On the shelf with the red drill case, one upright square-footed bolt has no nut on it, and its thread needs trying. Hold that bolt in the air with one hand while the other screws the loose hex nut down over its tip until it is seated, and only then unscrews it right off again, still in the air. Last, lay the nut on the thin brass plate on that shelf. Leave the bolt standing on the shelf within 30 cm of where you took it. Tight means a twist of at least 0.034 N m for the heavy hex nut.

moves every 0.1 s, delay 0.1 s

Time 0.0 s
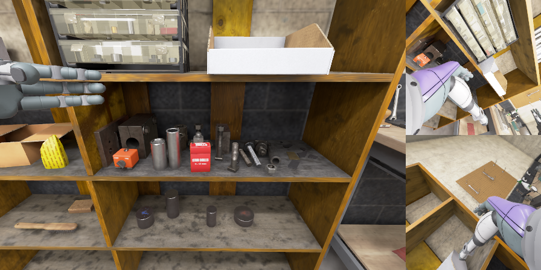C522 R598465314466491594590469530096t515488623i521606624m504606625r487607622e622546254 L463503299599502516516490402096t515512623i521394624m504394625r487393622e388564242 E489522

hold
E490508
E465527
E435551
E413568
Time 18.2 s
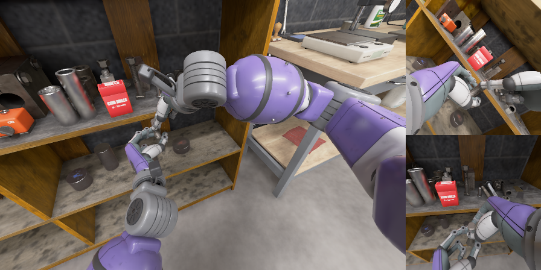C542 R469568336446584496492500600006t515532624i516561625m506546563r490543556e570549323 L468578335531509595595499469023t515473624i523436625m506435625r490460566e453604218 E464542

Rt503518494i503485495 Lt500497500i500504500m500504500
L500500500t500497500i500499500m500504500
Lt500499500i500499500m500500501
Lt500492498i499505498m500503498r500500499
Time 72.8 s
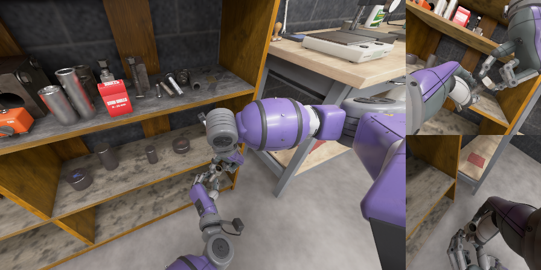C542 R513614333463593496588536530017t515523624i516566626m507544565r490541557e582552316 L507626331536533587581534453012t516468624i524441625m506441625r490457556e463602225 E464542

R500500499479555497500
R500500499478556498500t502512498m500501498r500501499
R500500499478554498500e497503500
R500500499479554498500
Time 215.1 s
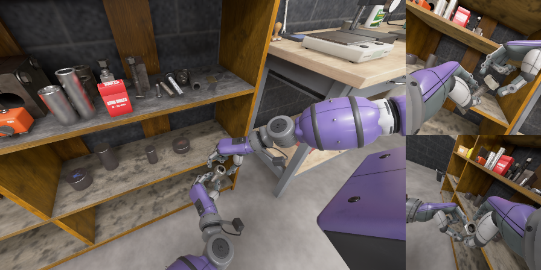C542 R513613333471596495406473522032t515514624i515579625m506544574r490540566e604534302 L507626332536533587581535453013t515474625i525446625m505446626r489456555e463602225 E464542

R500499498502500503500t500503500i500497500 Lt505471490m501510495
R502500498504501504500t500505500i500495500
hold
Rt500504500i500495500 Lm499511494
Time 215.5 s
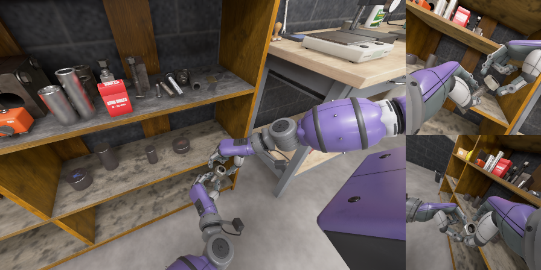C542 R514613333468595498407469522027t515517624i515576625m507544574r490540566e605533301 L507626331536533587581535453013t515474625i525446625m507446626r489456555e463602224 E464542

Rt500504500i500496500
R500500499502497500500t500504500i500496500
R500500499508478501500t500501500i500496500
R500500499514458501500t500499500i500496500
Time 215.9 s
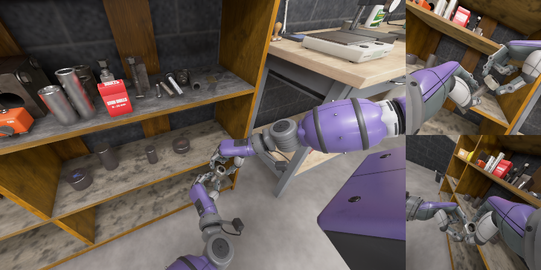C542 R514613332468595499407469517021t515521625i515571625m507544574r490540566e605533301 L507626331536533587581534453013t515474625i525446625m507446626r489456555e463602224 E464542

R500500500518446501500i500496500
R501500500519444500500i500496500e477527519
R501500500519444500500i500496500
R501500500520443500500i500495500
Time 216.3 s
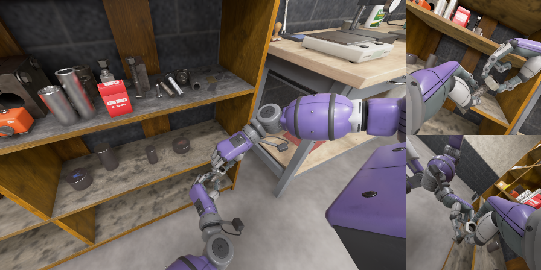C542 R514612332467594499423472442021t515519625i515567625m507544574r490540566e599542306 L507626332536533587581534453013t515474625i525446625m507446626r489456555e463602225 E464542

R502501500519444500500t500506499i500497499
R502500501519444500500t500511498i501494498m500500498r500500498e467512521
R501500501519444500500t501514498i502490497m500500497r500500497
R501499501520443500500m500500497
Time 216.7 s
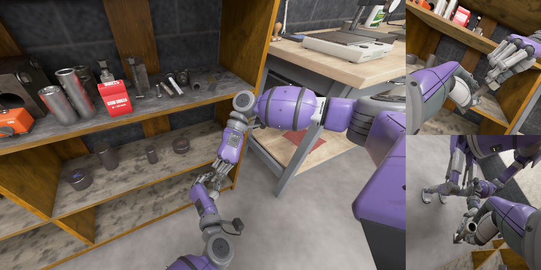C542 R514613332467594498489494401018t515522624i515567625m507544573r490540565e586550314 L507626332536533587581534453013t516474625i525446625m507446626r489456555e463602225 E464542

R501499501520444500500t501511498i502487497m500500497r500500497
R501500501520445499500i501487497m500500497r500500497
R500500501520444499500m500500497
R500499501519445500500m500500497r500500497
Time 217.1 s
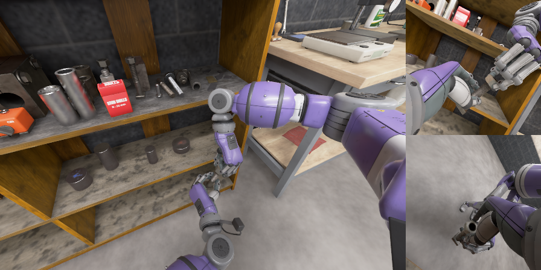C542 R515613332467595499563521425017t515523624i516566626m507544569r490540561e577551319 L507626332536533587581534453013t516474625i525446625m507446625r489456555e463602225 E464542

R500499501519444500500e499494502
R500500501519445500500m500500497r500501497
R500500501519445501500
R500500501518445501500m500500497r500501498
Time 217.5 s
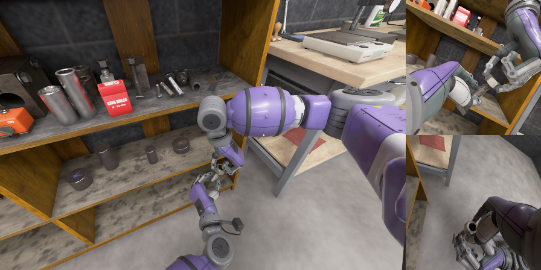C542 R514613332468595499595532500017t515522624i515566626m507544565r490541558e576550320 L507626332536533587581534453013t516474625i525446625m507446625r489456555e463602225 E464542

R500499501519445500500
R499499501518448500500
R500499500512466500500m500501499r500502499
hold
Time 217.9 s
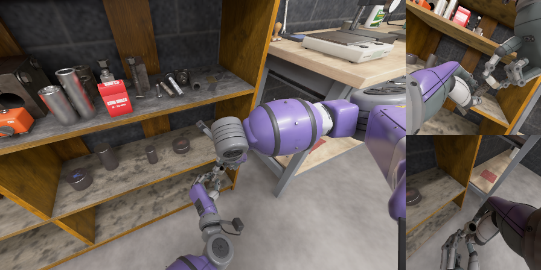C542 R515613333468595499572525565017t515522624i515566626m507544563r490541557e585547316 L507626332536533587581534453013t517474625i526446625m507446625r489456555e463602225 E464542

R499500500501498501500
hold
hold
Rt501508499i501491498
R500500500t500503499i500497499
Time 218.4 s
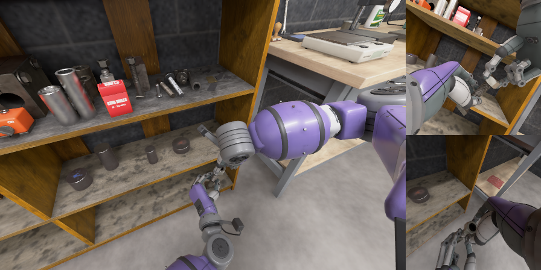C542 R514612333468595499563522574018t515522624i515566626m507545563r490543556e587546315 L507626332536533587581534453013t517474625i526446625m507446625r489456555e463602225 E464542

Rt500499500i500501500
Rt500499500i500501500
Rt500498500i500502500
Rt500497500i500502500
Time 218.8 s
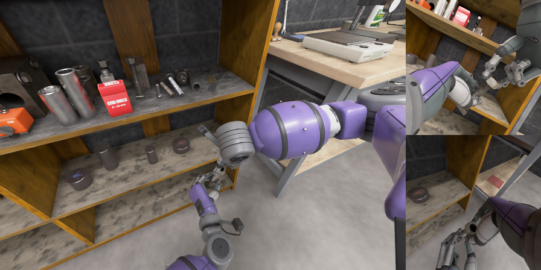C542 R514612333468595499563523574020t514521624i515568626m507545563r490543556e587546315 L507626332536533587581534453013t516474625i525446625m507446625r489456555e463602224 E464542

Rt500495500i500507500m500500502r500499502
Rt501492500i501511500m500499506r500499505
Rt501495500m500498507r500497507
Rt501498500i500505500m500499507r500498507
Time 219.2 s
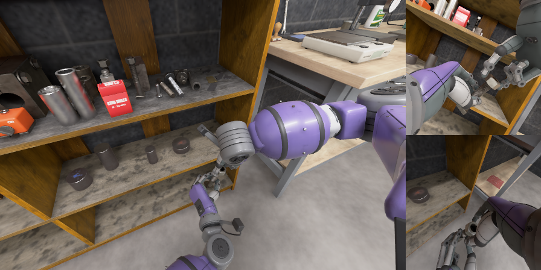C542 R514612333468595499563523574031t514515624i515577626m507544566r490542559e587546315 L507626332536533587581534453013t516474625i525446625m507446625r489456555e463602225 E464542

Rm499500506
Rr500500503
hold
Rm500500501
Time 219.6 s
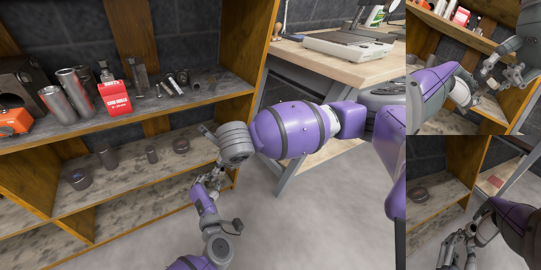C542 R514612333468595499563523574033t515514624i515580626m506544574r490540565e587546315 L507626332536533587581535453013t516474625i525446625m507446625r489456555e463602225 E464542

R500500500499504500500 Lt505470490i495516493m498510495
R500500500492522500500e486502508
R500500500485542499500
R500500500482553499500
R500500499481556499500
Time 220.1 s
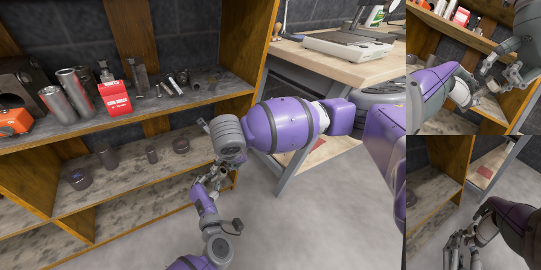C542 R514613333467594499582529550032t515514624i515580626m506543574r490540566e582547318 L507626332536533587581535453013t514475625i528449625m506446626r489456555e463602225 E464542

R500500499481556499500 Lt508469489
R500500499481554499500e490503504
R500500499481555499500
R500499499481555499500
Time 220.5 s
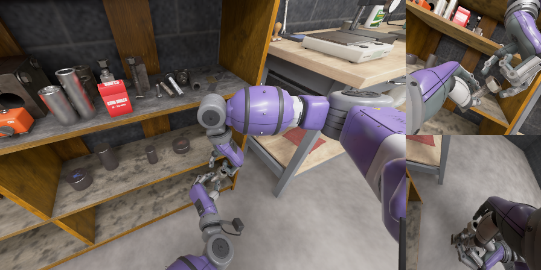C542 R515613332468595499590530468032t515514624i515580626m506543574r490540566e575550320 L507626332536533587581534453013t514475625i528449625m506446625r489456555e463602225 E464542

R500500499481556500500
R500500500481555500500 Lt508469489i492514493
R500500500481555500500
R500499499481554499500
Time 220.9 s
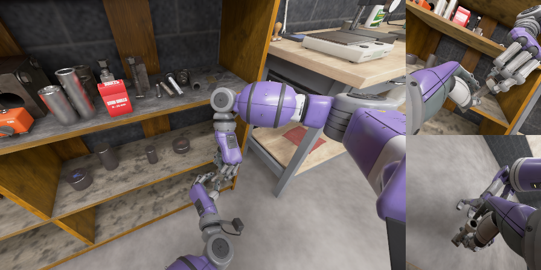C542 R514613332468595499538512408033t515514624i515580626m506543574r490540566e578552318 L507626331536533587581534453013t515475625i527448625m506446625r489456555e463602224 E464542

R500500499481556499500
R500500500481556500500
R500500500482555500500
R500499499481555500500
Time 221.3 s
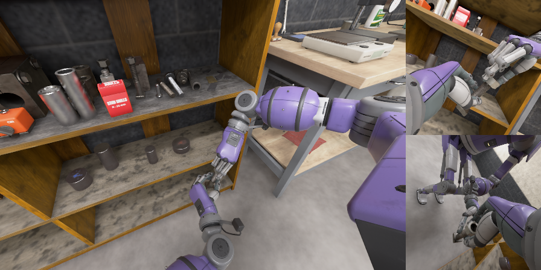C542 R514612332468595498461485409033t515514624i515580626m506543574r490540566e589549313 L507626332536533587581535453013t517475625i523446625m505447625r489456555e463602224 E464542

R500499499482555500500
R500500499481556500500
R500500498481556500500
R500501498483552499500
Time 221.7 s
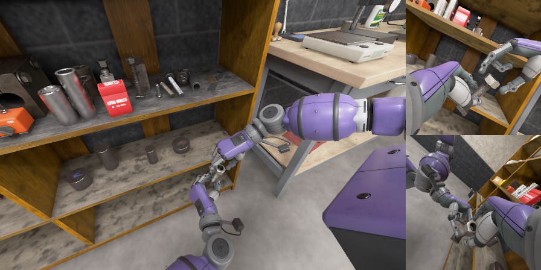C542 R514612333468595499410469470033t515514624i515580626m506543574r490540566e601539304 L507626332536533587581535453013t517475625i523446625m505447625r489456555e463602224 E464542

R501501498489534499500 Lt504469489i497516493m500508496
R500500498496512500500
hold
hold
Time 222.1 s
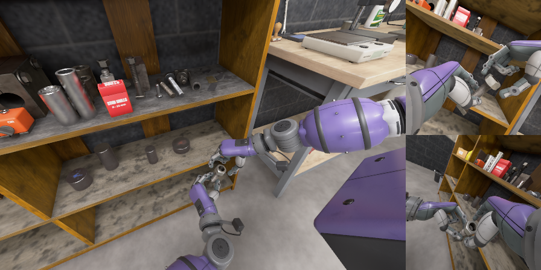C542 R515613333468595498407469522033t515514624i515580626m506543574r490540566e605532301 L507626332536533587581535453013t516475625i526447625m506446626r489456555e463602225 E464542

Li493516492m500510494
hold
R499500499
hold
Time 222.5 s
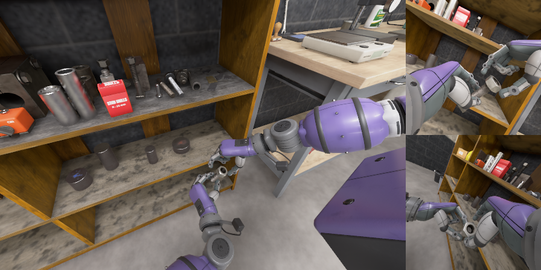C542 R514612332468595499407469521033t515514624i515580626m506543574r490540566e605532301 L507626332536533587581535453013t514475625i527448625m507445625r489456555e463602225 E464542

R499499499 Lt508470489m498510495
Rt500501500
hold
hold
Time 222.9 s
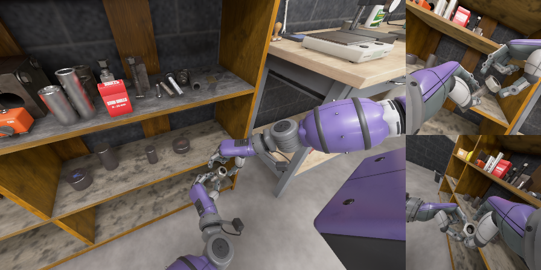C542 R514612332468595499407469521033t515514624i515580626m506543574r490540566e605532301 L507626332536533587581534453013t515475625i527448625m506445625r489456555e463602224 E464542

R500500499500505502500t500501500i500495500
R500500499500509504500t501500500
R502500499500511504500t500501500i500498500
R502501499500509503500t500505500i500497499m500500499
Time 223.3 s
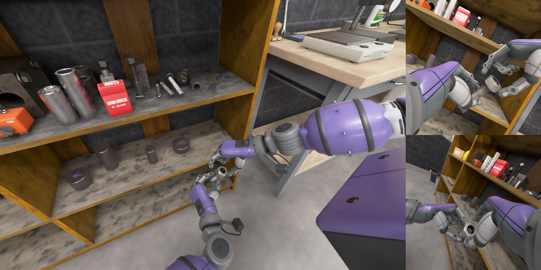C542 R514612332466594500409467525031t515514624i515577626m506543574r490540566e606532300 L507626331536533587581534453013t515475625i527448625m506445625r489456555e463602224 E464542

R501501499500507502500t500512499i501491498m500500497r500500497 Lt508469489i493517492m500511495
R501500499500505501500t501514498i501489498
R501500499500505501500m500500497r500500497e505506493 Le500500499
R502501499500506501500t500497501i499504501m500500502r500500503 Lt508469489i500514494m499508497
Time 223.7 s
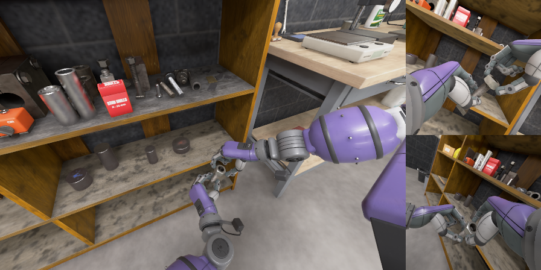C542 R514612332463593504414464536019t515523624i516570624m506543571r490540563e607532298 L507626331536533587581534453013t515475625i521446625m507447625r489456555e463602224 E464542

R503501501500506502500t499494501i499505501 Li501512495
R502502499500506502500t499493501r500500503e508514487 Lt507469489i500513494e499500500
R499500496499506503500t500498500i500502500m500500502e506511491 Li497516493m498508496
R498500495499507503500e501501498 Le500499500
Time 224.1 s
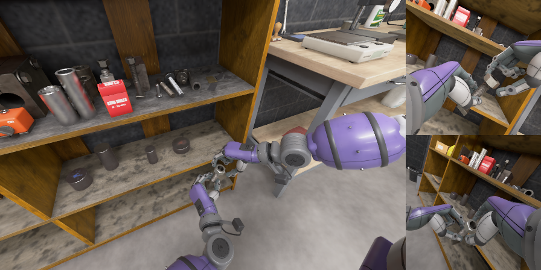C542 R516613332461592507418462543025t515519624i515576626m506543573r490540566e610536294 L507626332536533587581535453013t517474625i522446626m507446626r489456555e463603224 E464542

R500501497500509502500i500499500e499493505
R502503498500510501500 Lt505470489i500515493m499509495
R502502499500508501500i500497500
R501501499500505502500
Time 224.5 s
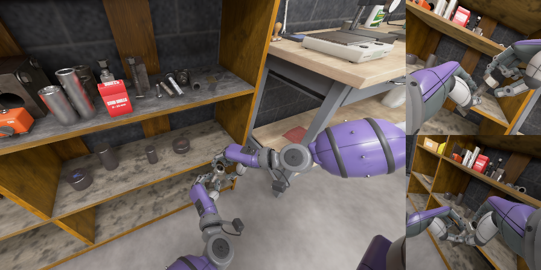C542 R515613331458590510425459552026t515519624i515577626m506543574r490540566e610535294 L507626331536533587581535453013t516474625i521446626m506447626r489456555e463603224 E464542

R500500500500503501500i500497500 Lt505470489i496516493
Ri500497500
hold
Lt505470489i500514494
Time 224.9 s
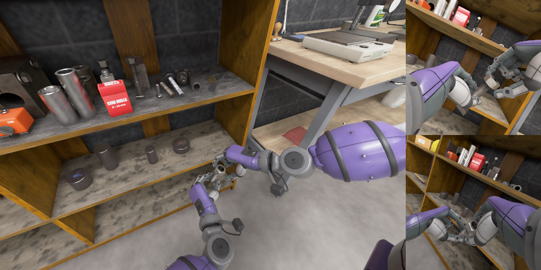C542 R515613331458590512428459556025t515519624i515575626m506543574r490540566e610535294 L507626332536533587581535453013t515474625i520446625m505446626r489456555e463602224 E464542

R500500501499499499500t500496500i500501499
R499500502497497497500i500502499
R498499503496495495500i500503499
R498498503496493494500i500503500
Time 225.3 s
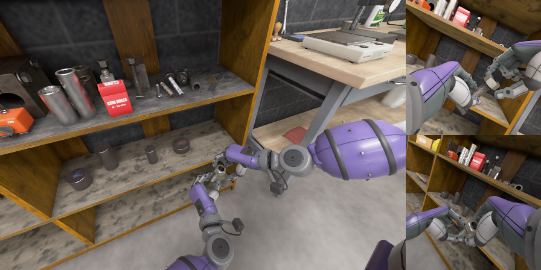C542 R515613331459591510426461555027t515517624i515576625m506543574r490540566e609535295 L507626332536533587581535453013t515474625i522446625m505446626r489456555e463602224 E464542

R498498502497493495500
R497498501498494497500
R498499501499495498500
R499499502499495498500
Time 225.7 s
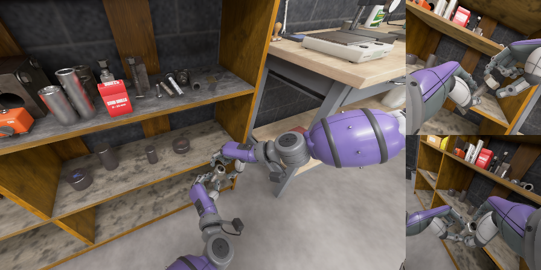C542 R514613331465594502419468550030t515516624i515578625m506543574r490540566e608533297 L507626332536533587581535453013t515474625i522446626m505446626r489456555e463602224 E464542

R499499501500494498500e495494507 Lt504470489e499500500
R499499500501492498500
R499500500502490498500
R499499501503489499500
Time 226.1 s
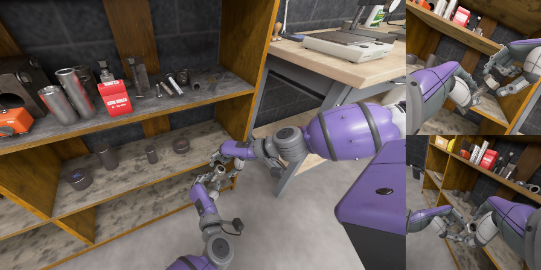C542 R514612332467594499414470542030t515516624i515578625m506543574r490540566e606531299 L507626332536533587581535453013t515474625i522446626m505446626r489456555e463602225 E464542

R499499501504488500500
R500499500505487500500
R500500500503490500500 Lt503470489m500511494
hold
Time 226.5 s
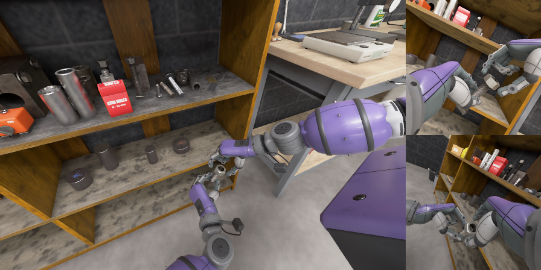C542 R514612332468595499408469525030t515516624i515578625m506543574r490540566e605532300 L507626332536533587581535453013t515474625i522446626m505446626r489456555e463602225 E464542

R500500500
hold
hold
hold
